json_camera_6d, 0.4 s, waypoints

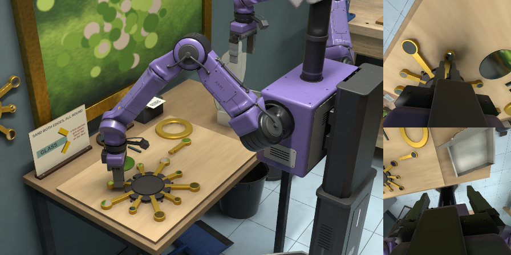R 175 -252 1773, 1 86 52, 62 -41 67, 94. L -231 172 1640, 0 86 52, 2 -52 86, 15. Base. Camera 1035, -1 -86 -52
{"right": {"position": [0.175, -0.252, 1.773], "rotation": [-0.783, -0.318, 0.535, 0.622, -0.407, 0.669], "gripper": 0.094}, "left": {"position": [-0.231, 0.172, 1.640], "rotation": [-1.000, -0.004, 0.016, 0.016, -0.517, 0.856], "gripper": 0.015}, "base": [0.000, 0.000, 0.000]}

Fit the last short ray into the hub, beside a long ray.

{"right": {"position": [0.175, -0.252, 1.773], "rotation": [-0.783, -0.318, 0.535, 0.622, -0.407, 0.669], "gripper": 0.094}, "left": {"position": [-0.231, 0.179, 1.644], "rotation": [-1.000, -0.008, 0.017, 0.018, -0.515, 0.857], "gripper": 0.000}, "base": [0.000, 0.000, 0.000]}
